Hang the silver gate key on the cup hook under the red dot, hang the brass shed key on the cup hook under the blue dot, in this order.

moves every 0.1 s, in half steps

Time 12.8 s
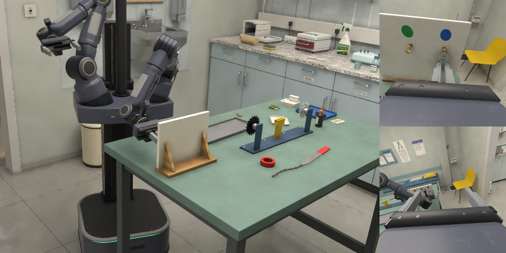C521 R378586669556507418418512445110e395542763 L484653600564521426424500435007e478579680

hold
hold
L500498506504500504500
L498498507510500510500
L496498507514500515500
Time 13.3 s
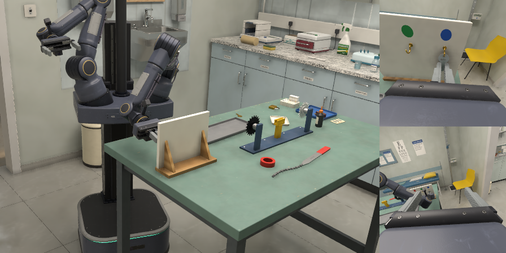C521 R378586669556507418418512445110e395542763 L483653601563526427424500435007e480577681

L494498508518500516500
L494498511521500519500
L493496513523500522500
L493496513526500522500
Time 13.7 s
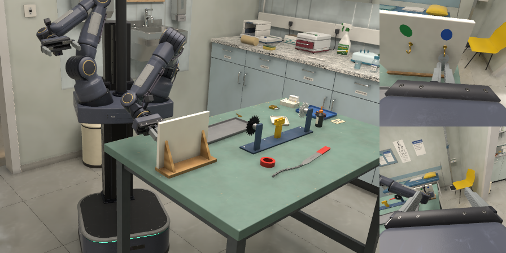C521 R378586669556507418418512445110e394542763 L482653602559542431424500435007e485572684

L491496511526500522500
L491494511526500525500
L493494513526500525500
L493492513525500523500
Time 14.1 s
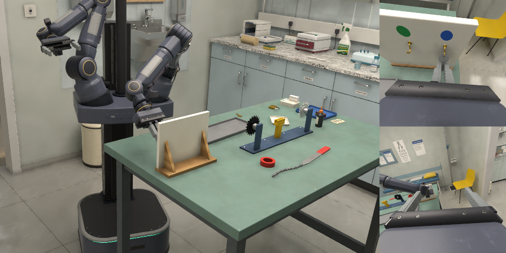C521 R378586669556507418418512445110e394542763 L480652605549566443424500434007e492569688

L491492511526500522500
L491492511526500522500
L491490511526500525500
L494490511526500525500
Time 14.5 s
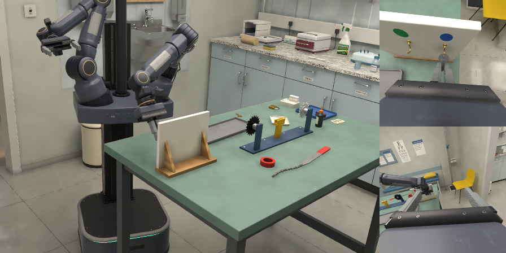C521 R378586669556507418418512445110e394542763 L478651607537583458424500434007e498569689

L496490510525500523500
L494490508525500523500
L494488508525500523500
L494488508526500522500
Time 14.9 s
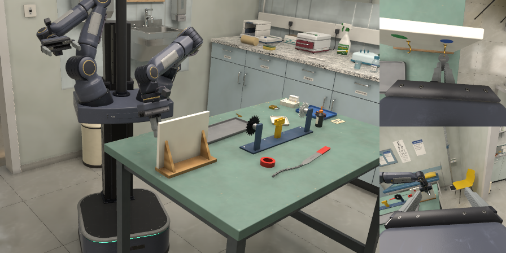C521 R378586669556507418418512445110e395542763 L477649608521594475424500434007e502573688

L496488507526500522500
L496488507522500520500
L497488506519500517500
L498490504515500513500
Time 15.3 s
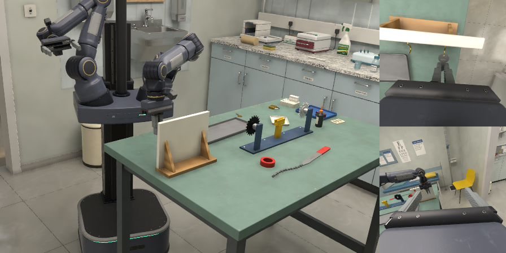C521 R378586669556507418418512445110e395542763 L476646609507599492424500434007e503579685

L500492503510500510500
L500490503506500506500
L501490501
L500486500
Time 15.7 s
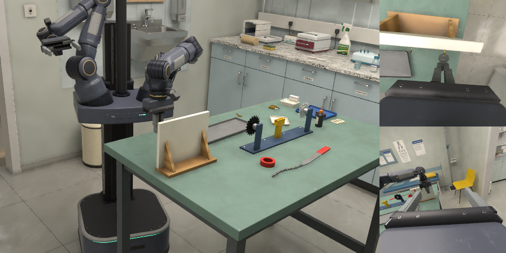C521 R378586669556507418418512445110e395542763 L476645609502600497424500435007e502581684

L500484503
L497474508
L500468517
L518474533
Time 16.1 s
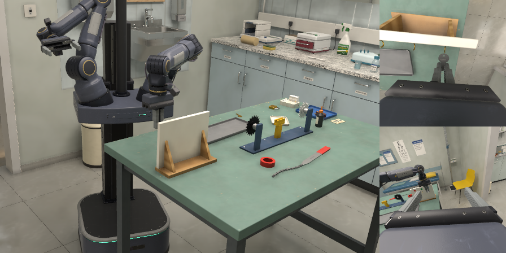C521 R378586669556507418418512445110e395542763 L476640610502600497424500435007e502578686

L543484548
L564494561
L570500565
L573502568
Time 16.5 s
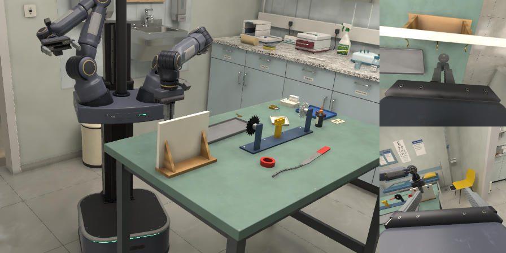C521 R378586669556507418418512445110e394542763 L488639622503600497424500435007e514571696

L570502565
L565502560
L555506547
L539512524
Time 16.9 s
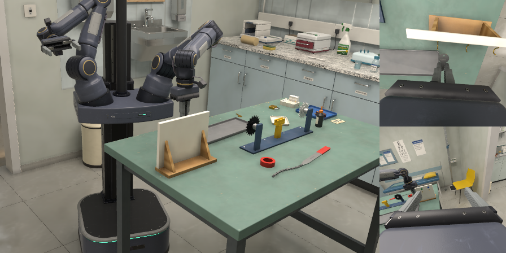C521 R378586669556507418418512445110e394542763 L501640633502600497424499435007e524566708

L524518508
L510516499
L504510499
L500504500
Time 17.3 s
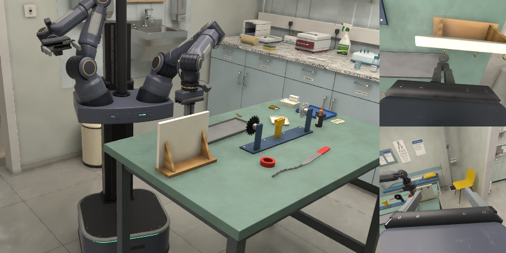C521 R378586669556507418418512445110e394542763 L505643634502600497424500435007e526568709

L499502501
hold
hold
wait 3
L497498503
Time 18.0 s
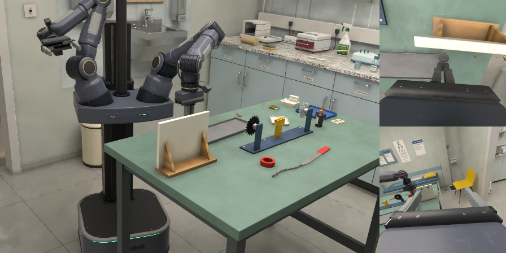C521 R378586669556507418418512445110e395542763 L505644634502600497424500435007e526568708

hold
hold
L499498501
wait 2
L499500501
L499504501
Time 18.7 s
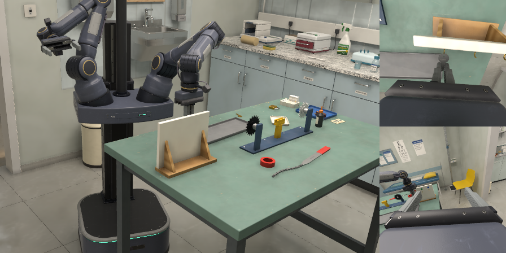C521 R378586669556507418418512445110e395542763 L504644634502600497424500435007e526568708

L499504501
L499504501
L499504501
L499504501
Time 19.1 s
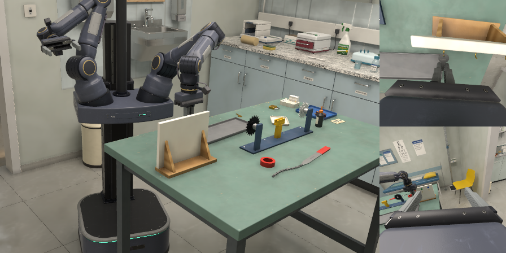C521 R378586669556507418418512445110e395542763 L504645633502600497424500435007e526568708

L499502501
L499502501
L500504503
L500504503
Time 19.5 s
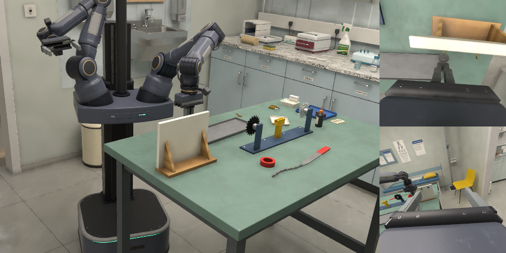C521 R378586669556507418418512445110e395542763 L504646633502600497424500435007e526569708

L500502500
L500502500499500499500
L500502500496502496500
L500502500492502491500
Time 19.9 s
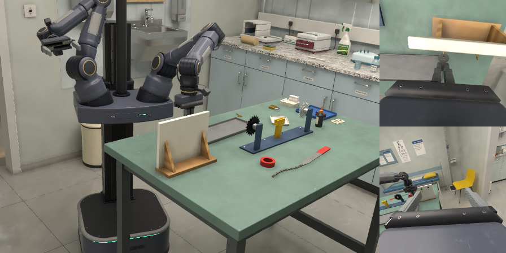C521 R378586669556507418418512445110e395542763 L505647633503600496424500435007e526569708

L501502499488500490500
L501502499485498487500
L504504499482500484500
L503506497481500483500
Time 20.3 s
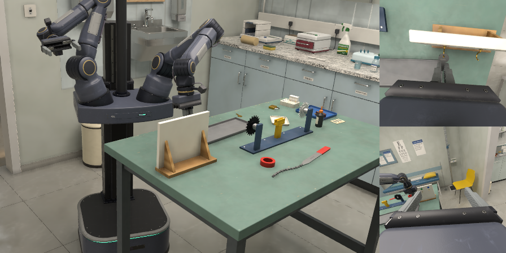C521 R378586669556507418418512445110e395542763 L505648632514598483424500435007e525565710

L504506496479500481500
L504506496479500481500
L504506496478500480500
L506504494478500480500
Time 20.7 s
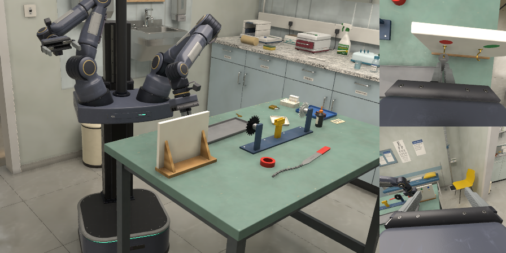C521 R378586669556507418418512445110e395542763 L506650631528591468424501435007e522561712

L504504496478500480500
L506504494476500481500
L506504494476500481500
L506502494479500481500
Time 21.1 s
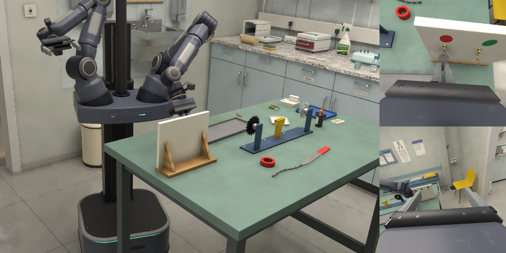C521 R378586669556507418418512445110e395542763 L507651630540579454424500435007e518558711

L506502494479500481500
L507504493478500480500
L507502493478500480500
L507502493479500481500
